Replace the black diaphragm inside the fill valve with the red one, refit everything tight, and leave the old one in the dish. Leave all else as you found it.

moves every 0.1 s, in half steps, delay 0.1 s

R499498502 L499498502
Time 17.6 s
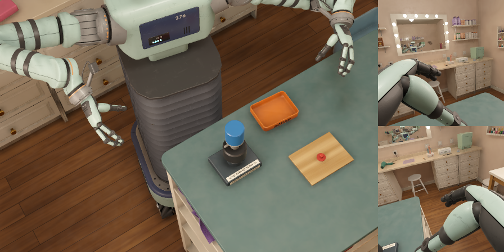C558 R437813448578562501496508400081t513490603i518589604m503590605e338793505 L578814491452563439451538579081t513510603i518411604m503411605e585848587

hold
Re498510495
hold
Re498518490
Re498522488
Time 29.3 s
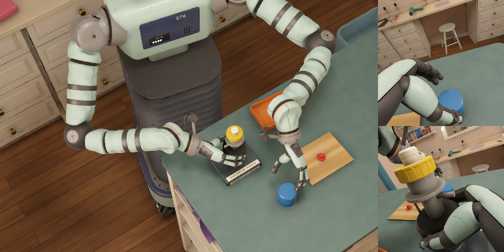C558 R512869459579542545550500413063t512503604i517577605m503579605e394863472 L547865431466589470424493565064t513498604i517422606m503422605e578834526

L485460520490528524500
L487460520490528524500t500495500
L485460520490528524500t500483499i500508500m500505499
L485460520490528524500t500497500i500501500m500501500
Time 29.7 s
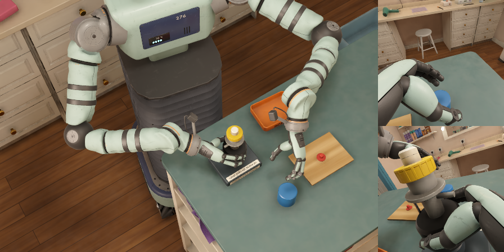C558 R512869459579542545550500413063t512503604i517577605m503579605e394863472 L543855436442577473444486582055t513494604i517425606m504426605e583833534

L483462519490528524500t500504500m500499500
L482468521490526522500
L479474524490526522500m500499500
L476478525490528524500
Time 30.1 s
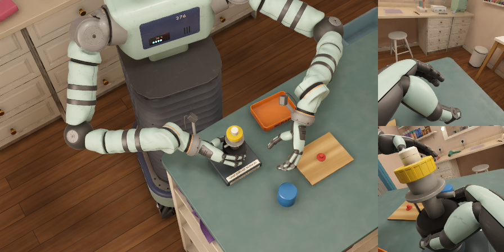C558 R512869459579542545550500413063t512503604i517577605m503579605e394863472 L539847440425564481464485592054t513494605i517427606m503426605e585834539

L475484526490528524500
L472490529490528524500
L471494531490528524500
L469498532490528522500
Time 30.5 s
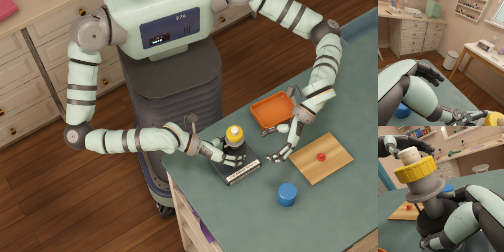C558 R512869459579542545550500413063t512503604i517577605m503579605e394863472 L533844447412548494487489599056t513495604i517426606m503426605e584840542

L467500531490528522500
L469500532490526522500
L473500527491522520500
L477500523493520517500
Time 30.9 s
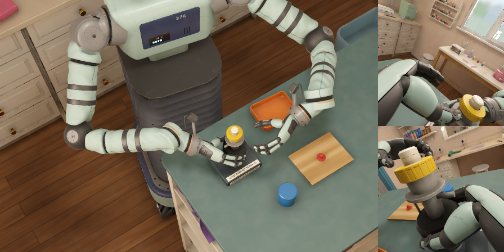C558 R512869459579542545550500413063t512503604i517577605m503579605e394863472 L526844454406533509508496600056t513495604i517426606m503426605e580849543

L482498516495514511500
L488498512497508507500
L493498506498504504500
L497498501500502500500
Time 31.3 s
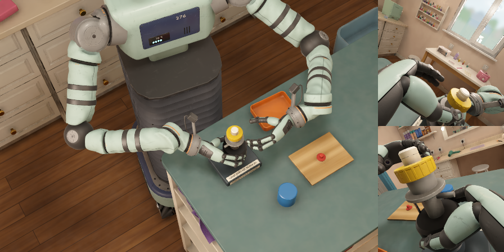C558 R512869459579542545550500413063t512503604i517577605m503579605e394863472 L523844458405526517518500598056t513495604i517426606m503426605e577854543

hold
hold
L484502502
L469506502
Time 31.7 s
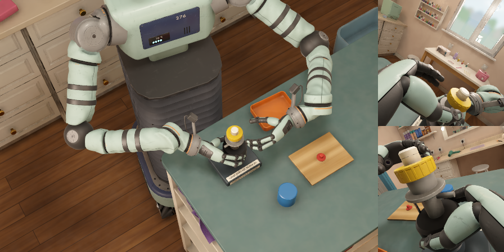C558 R512869459579542545550500413063t512503604i517577605m503579605e394863472 L523844458405526517518500598056t513495604i517426606m503426605e577854543

L460508502
L459508504t500497500i500501500m500503500
L465506505t500495500i500504500m500505500
L476504505t500495500m500505500
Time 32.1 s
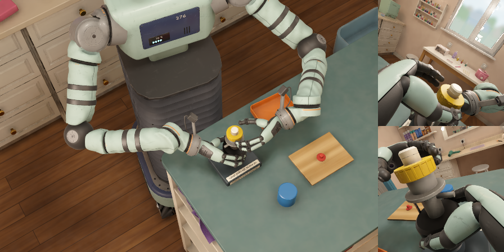C558 R512869459579542545550500413063t512503604i517577605m503579605e394863472 L515846458405526517518500598054t513494604i517427606m504428605e575857542

L486502503t500495500i500504500m500505500
Lt500495500i500504500m500505500
Li500504500m500505500
Lt500501500i500505500m500499500
Li500505500m500499500
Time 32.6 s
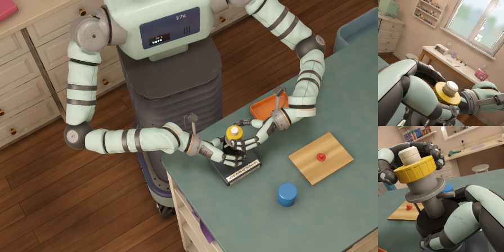C558 R512869459579542545550500413063t512503604i517577605m503579605e394863472 L513847458405526517518500598044t513490605i517433606m504433605e575858542

Lt501479496i500513497m500507498
L499496502t504458485i500527492m500516496
L499496502500498500500t507446471i499537484m500521493
L501498503500488500500i499536485
L500498504500478500500t507447470i498537484m501522493
L500496504500474500500i498538483
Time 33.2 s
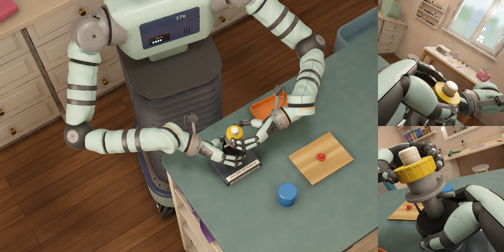C558 R512869459579542545550500413063t512503604i517577605m503579605e394863472 L512847459404526514514500599038t513486604i519436605m502435605e575858544

L500498504500472500500m502522492
L500498504500472500500
L502498505500470500500
L502498505500470500500e508502527
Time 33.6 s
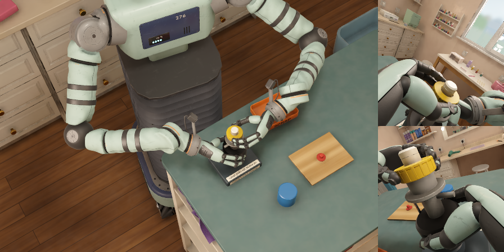C558 R512869459579542545550500413063t512503604i517577605m503579605e394863472 L512847459404526496495500600038t512485604i519435605m503434606e578858550

L502498505500472500500
L503498503500480500500
hold
hold
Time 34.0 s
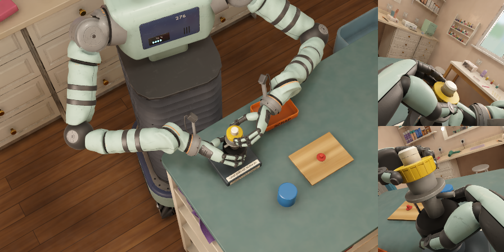C558 R512869459579542545550500413063t512503604i517577605m503579605e394863472 L512847459406526480479500598038t512485604i518435605m504434606e579858554

hold
L501498503500488500500
L500498504500478500500
L500498504500474500500
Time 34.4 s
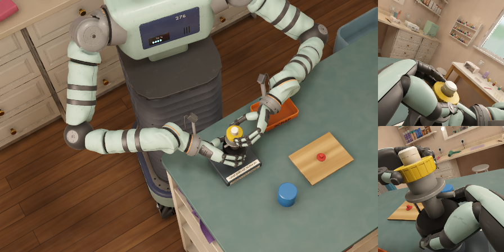C558 R512869459579542545550500413063t512503604i517577605m503579605e394863472 L512847459407526476475500597038t512485604i518435605m504434606e578859555

L499498506500474500500
L499498506500474500500
L500498504500476500500t507457481i498531489m500519494
L502498505500484500500t502484497i499511498m500507499
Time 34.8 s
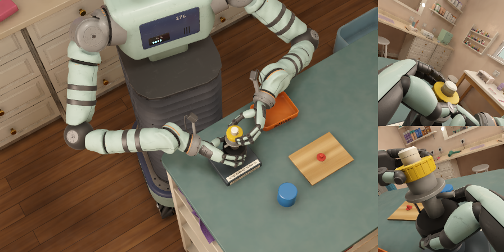C558 R512869459579542545550500413063t512503604i517577605m503579605e394863472 L512847459412526460458500591038t512485604i518435605m504434606e571868557

Lt500501500i501500500m500499500
Li504499501m501499500
Lt500501499i501499500m501498499
Lt500501500i501499500m500498500
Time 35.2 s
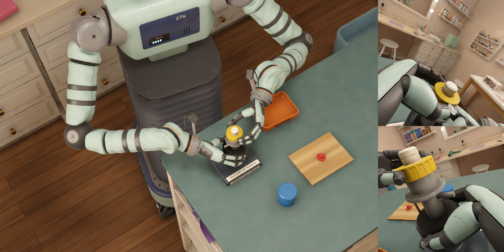C558 R512869459579542545550500413063t512503604i517577605m503579605e394863472 L512847459415526454452500588043t511488604i517433606m503432606e568872558

Lt500505499i501496499m500495499
Lt501511500i501489500m500491500
Lt501507500i500491500m500494500
Lt501503501i500496500m500498500
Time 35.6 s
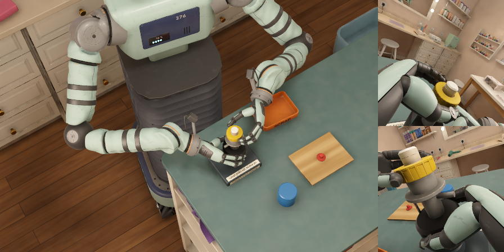C558 R512869459579542545550500413063t512503604i517577605m503579605e394863472 L513847459415526454452500588048t511490604i518430605m503429606e568872558

Lt501499500i500502499m500502499
Lt500498500i500504499m500503499
Li500503500
L498496499502502494500t500499500
L496496498506504485500
